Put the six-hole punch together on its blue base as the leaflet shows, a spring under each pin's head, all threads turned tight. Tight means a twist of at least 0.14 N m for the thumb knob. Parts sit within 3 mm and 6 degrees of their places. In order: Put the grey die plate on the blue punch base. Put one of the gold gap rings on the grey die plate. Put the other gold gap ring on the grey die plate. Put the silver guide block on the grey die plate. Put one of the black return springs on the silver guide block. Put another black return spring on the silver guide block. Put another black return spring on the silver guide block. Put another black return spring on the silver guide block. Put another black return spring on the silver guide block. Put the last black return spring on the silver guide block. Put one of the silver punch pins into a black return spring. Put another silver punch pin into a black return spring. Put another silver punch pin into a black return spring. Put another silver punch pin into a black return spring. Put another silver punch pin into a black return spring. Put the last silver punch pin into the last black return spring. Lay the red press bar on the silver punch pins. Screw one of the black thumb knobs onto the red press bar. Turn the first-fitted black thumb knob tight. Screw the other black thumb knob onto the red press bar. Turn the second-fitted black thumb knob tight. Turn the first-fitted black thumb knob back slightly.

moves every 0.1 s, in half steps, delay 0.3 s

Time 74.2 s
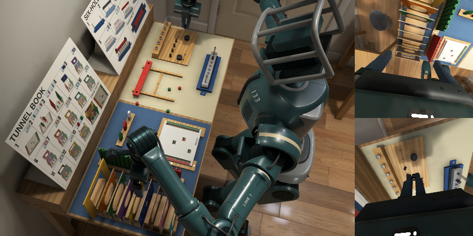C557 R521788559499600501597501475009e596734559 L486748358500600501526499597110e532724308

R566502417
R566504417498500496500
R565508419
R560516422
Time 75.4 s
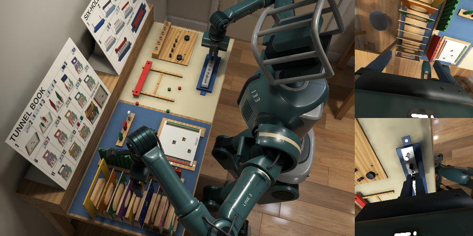C557 R550800523500600500597499475009e616736559 L486748358500600501526499597110e532724308

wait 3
R500504500
R497510500
R497514500
R499514502
R500514500
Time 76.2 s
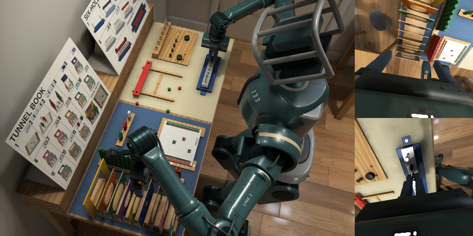C557 R550801523500600500597500475009e616736559 L486748358500600501526499597110e532724308

R500512500
hold
hold
hold
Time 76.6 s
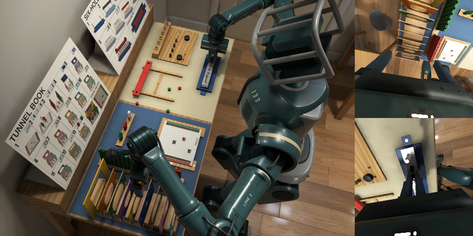C557 R550804523500600500597500475009e615736559 L486748358500600501526499597110e532724308

R500500500500500500513
hold
hold
hold
R500492500
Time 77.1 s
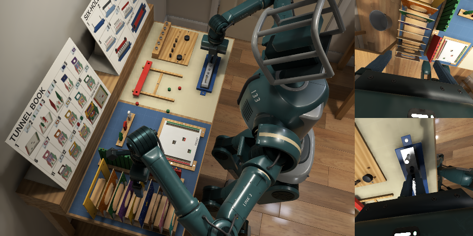C557 R550804523500600500597500475013e615736559 L486748358500600501526499597110e532724308

R500474500
R494454505
R485434514
R465440534
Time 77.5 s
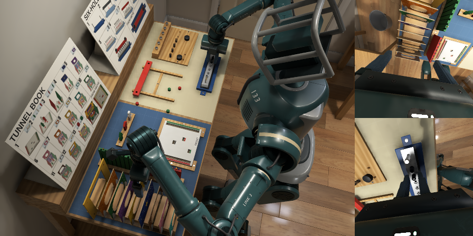C557 R550804523500600500597500475022e615736559 L486748358500600501526499597110e532724308

R444466556
R428490571500500500500
R423498575e449494502 Le502500501
R421500576
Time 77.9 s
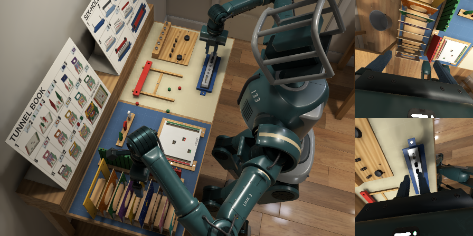C557 R546792526500600500597500475022e614735559 L486748358500600501526499597110e532724308

R420498578
R421502576
R421502576500500503500
R430520568
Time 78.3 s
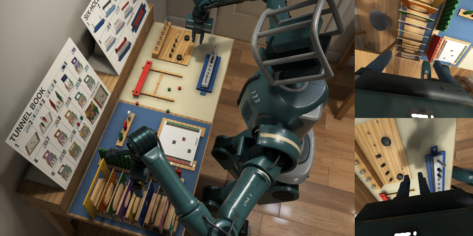C557 R531791542500600500597499475022e604734560 L486748358500600501526499597110e532724308

R445548554
R465574537
R485588517
R496582505
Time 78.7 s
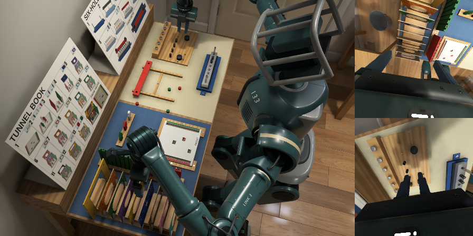C557 R515792557500600499597500475022e590735558 L486748358500600501526499597110e532723308

R500560500
R500534500
hold
hold
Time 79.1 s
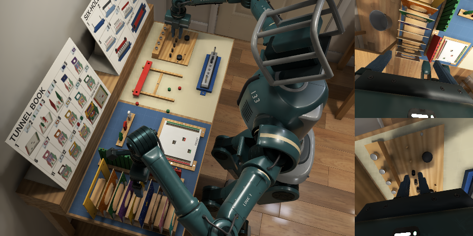C557 R510810562500600499597500475022e584740557 L486748358500600501526499597110e532723308

hold
R500500500500500500478
hold
hold
hold
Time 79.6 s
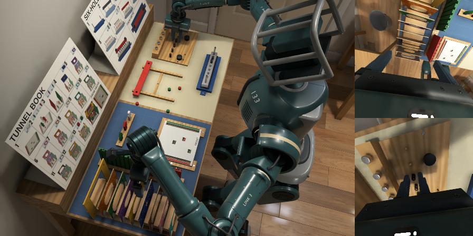C557 R510812562500600500597500475022e584741556 L486748358500600501526499597110e532723308

hold
hold
hold
hold
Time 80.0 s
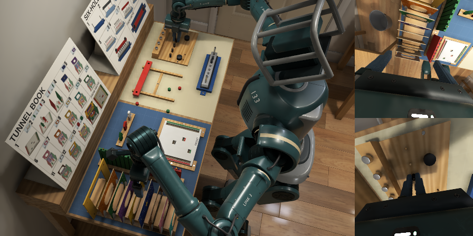C557 R510812562500600500597500475009e584741556 L486748358500600501526499597110e532723308

R500482500
R500460500
R501430498
R504412495
R517410480
R533422462e535472506
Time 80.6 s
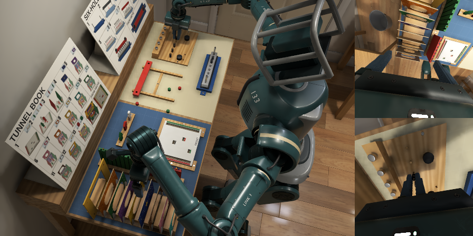C557 R510807562500600500597500475009e584740557 L486748358500600501526499597110e532723308

R554452440
R567482423
R575500416500500497500
R576502414
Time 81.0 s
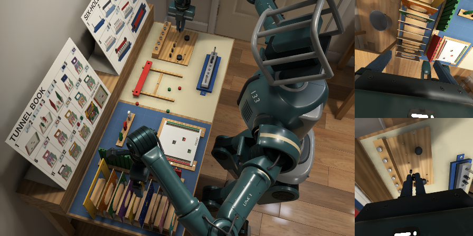C557 R515789556499600500597501475009e589735558 L486747358500600501526499597110e532723308

R576502414
R575502411
R574504413
R572510416
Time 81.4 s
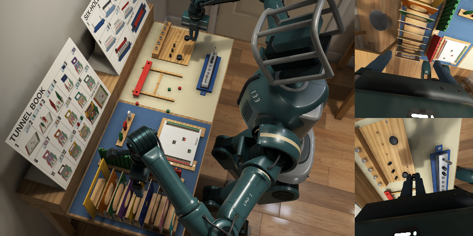C557 R530788539500600501597501475009e601734559 L486748358500600501526499597110e532723308

R556534434
R536558457
R518560479
R506544492
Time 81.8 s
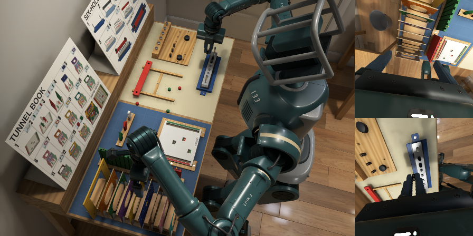C557 R545790521499600501597501475009e610735559 L486748358500600501526499597110e532723308

R501522498500500500500
hold
hold
hold
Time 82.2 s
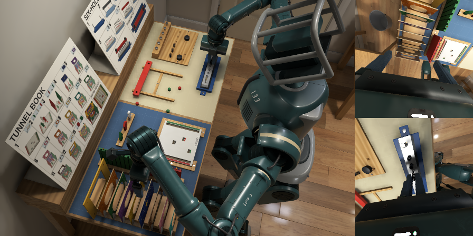C557 R549800517500600500597500475009e611737559 L486748358500600501526499597110e532723308

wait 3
R499506502
R499512502
R499514502
R500514500
R500514500
R500512500
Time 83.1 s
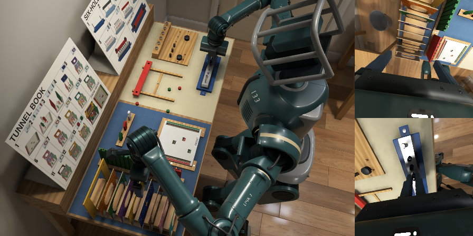C557 R548802518500600500597500475009e611737559 L486748358500600501526499597110e532723308

hold
R500502500
hold
hold
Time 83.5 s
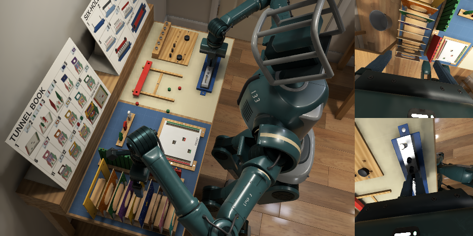C557 R548804518500600500597500475009e610737559 L486748358500600501526499597110e532723308

R500502500500500500513
hold
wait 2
R500490500
R500474500
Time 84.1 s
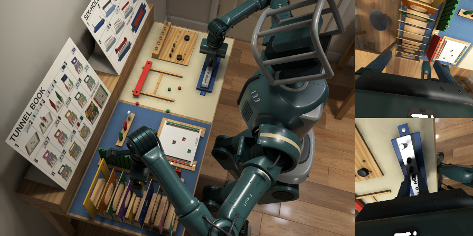C557 R548805518500600500597500475022e610737559 L486748358500600501526499597110e532723308

R494454505
R485436514
R465438531
R442464552e472488501 Le499500502
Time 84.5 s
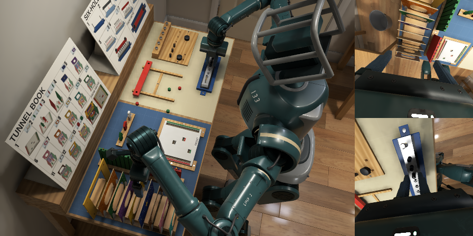C557 R548801518500600500597500475022e611737559 L486748358500600501526499597110e532723308

R425488564
R419498569
R421500571
R419500572
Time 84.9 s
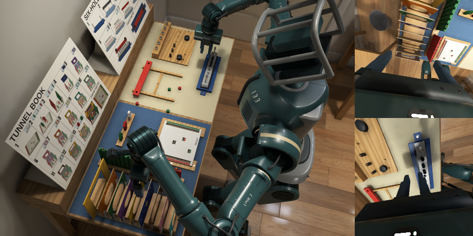C557 R539791526500600500597500475022e608735559 L486748358500600501526499597110e532723308

R419500572
R419502572500500503500
R428520564
R443552550
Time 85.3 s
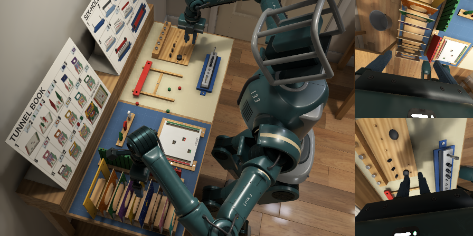C557 R523791541501600500597499475022e597734559 L486748358500600501526499597110e532723308

R463576533e464514491
R484586515
R496578505
R502560501
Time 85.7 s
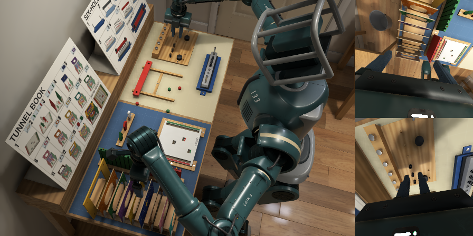C557 R509797553500600499597500475022e585736557 L486748358500600501526499597110e532723308

R500534500
R501514498
hold
hold
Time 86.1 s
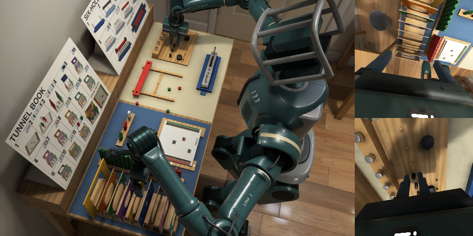C557 R508812554500600500597500475022e582740556 L486748358500600501526499597110e532723308

hold
R500500500500500500478
hold
hold
hold
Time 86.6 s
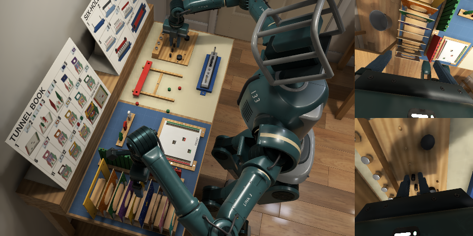C557 R508812554500600500597500475022e582740556 L486748358500600501526499597110e532723308

R500500500
hold
hold
hold
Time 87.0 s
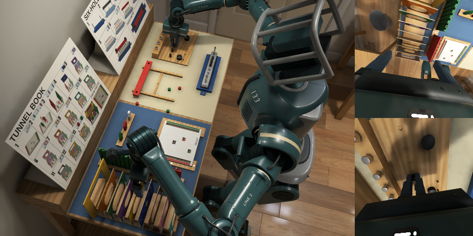C557 R508812554500600500597500475009e582740556 L486748358500600501526499597110e532723308

R500482500
R500460500
R501432498
R504414495
R515408483
R532420467
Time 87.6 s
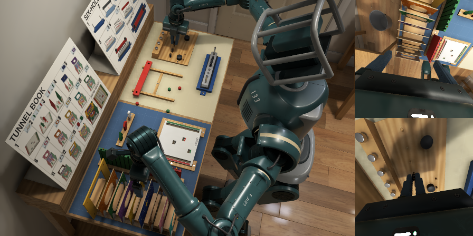C557 R508807554500600500597500475009e582739556 L486748358500600501526499597110e532723308

R553452445
R569482427
R577500420500500497500
R578502418
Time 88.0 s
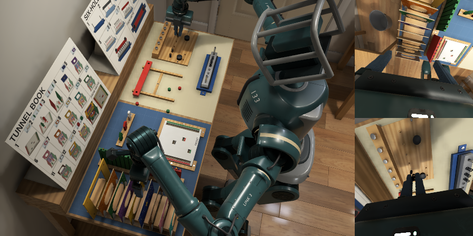C557 R514789547499600501597501475009e589734558 L486748358500600501526499597110e532723308

R578502418
R578502418
R578506418
R575512421
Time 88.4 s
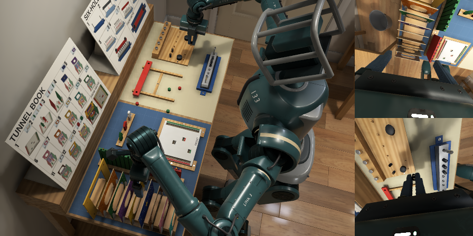C557 R528788532499600501597501475009e598734559 L486748358500600501526499597110e532723308

R558534438
R537558460
R517558480e498504503
R505542494
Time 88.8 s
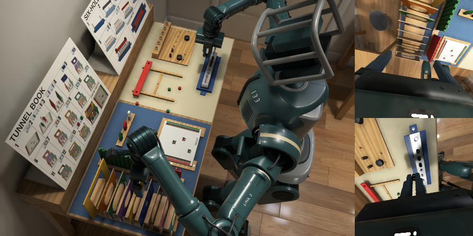C557 R544790516499600501597501475009e605735560 L486748358500600501526499597110e532723308

R498520499500500500500
R500510500
R500502500
hold
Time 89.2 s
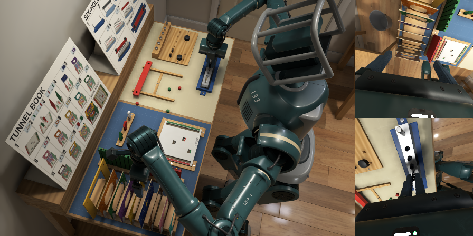C557 R547800512500600500597500475009e605736560 L486748358500600501526499597110e532723308

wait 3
R500506500
R499510502
R499514502
R500514500
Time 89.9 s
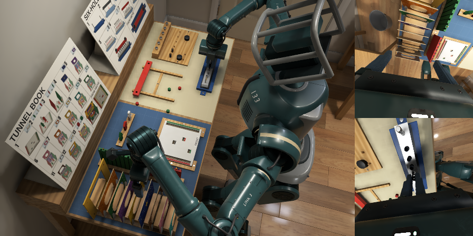C557 R547801512500600500597500475009e605736560 L486748358500600501526499597110e532723308

R500512500
R500510500
hold
R500504500
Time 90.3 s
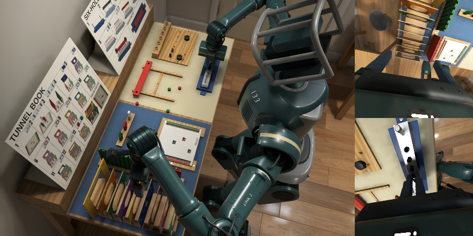C557 R547803512500600500597500475009e605737559 L486748358500600501526499597110e532723308

R500502500
hold
R500502500500500500513
hold
hold
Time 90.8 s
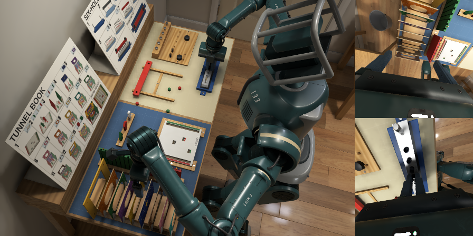C557 R547804512500600500597500475009e605737559 L486748358500600501526499597110e532723308

hold
R500496500
R500482500
R499464502
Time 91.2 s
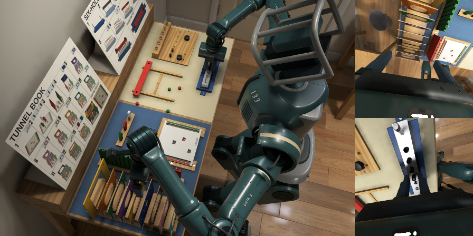C557 R547805512500600500597500475022e605737559 L486748358500600501526499597110e532723308

R492444507
R478434516
R453450537
R430476555
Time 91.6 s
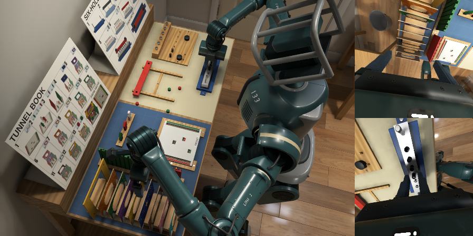C557 R547800513500600500597500475022e605736560 L486748358500600501526499597110e532723308

R420494565
R417500565
R416500567e452494494
R416500567500500503500e449492492 Le497506500
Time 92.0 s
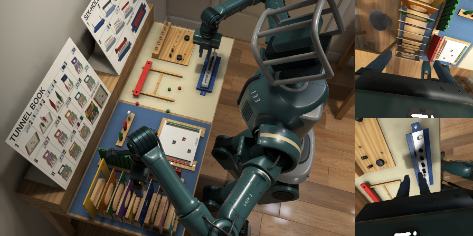C557 R536791521500600500597500475022e600735559 L486748358500600501526499597110e532723308

R416502567
R420508565
R434534553
R453566537
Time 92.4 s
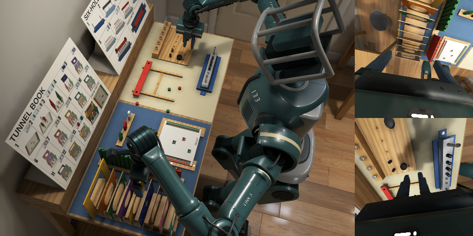C557 R521791534500600500597499475022e592734558 L486747358500600501526499597110e532723308

R475584521
R491584508
R500568503
R502546501
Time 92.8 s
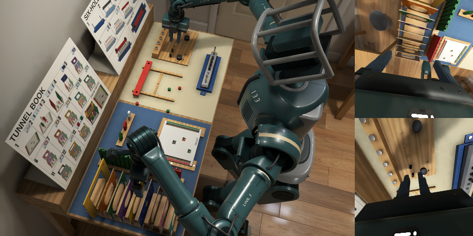C557 R507797544500600500597499475022e581736556 L486748358500600501526499597110e532724308

R500524500
hold
hold
hold
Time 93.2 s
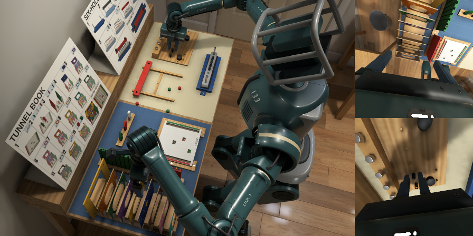C557 R506811546500600500597500475022e579741555 L486748358500600501526499597110e532724308

R500498500500500500478
hold
hold
hold
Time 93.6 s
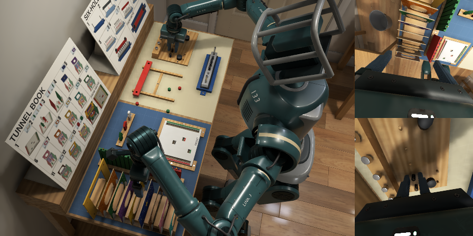C557 R506813545500600500597500475022e579741555 L486748358500600501526499597110e532724308

hold
hold
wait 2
R500484500
R500462500
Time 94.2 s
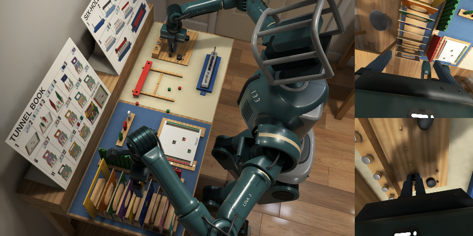C557 R506812545500600500597500475009e579741555 L486748358500600501526499597110e532724308

R500434500
R504416495e506468505
R516408485e516466505
R531418471e527470507
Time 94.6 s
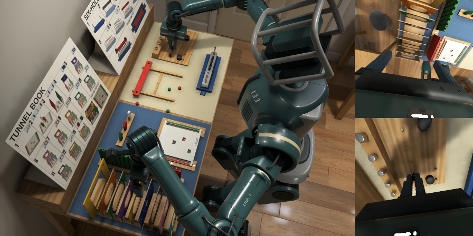C557 R506807545500600500597500475009e579740555 L486748358500600501526499597110e532724308

R552448449
R570480432
R580498425
R581502423
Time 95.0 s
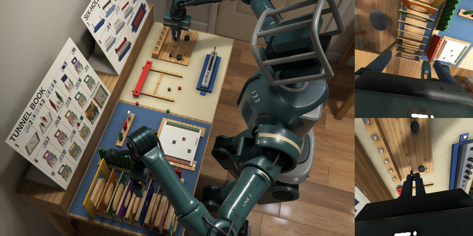C557 R510789541499600501597501475009e583734557 L486748358500600501526499597110e532724308

R580502422
R580502422
R579506424500500497500
R576512427
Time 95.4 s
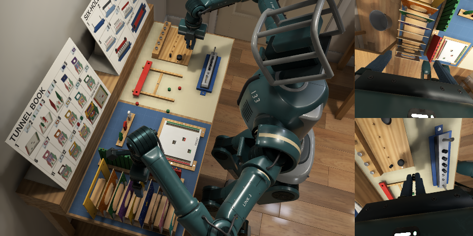C557 R526788526499600501597501475009e594733559 L486748358500600501526499597110e532724308

R559536444
R536558465
R517558483
R505540494
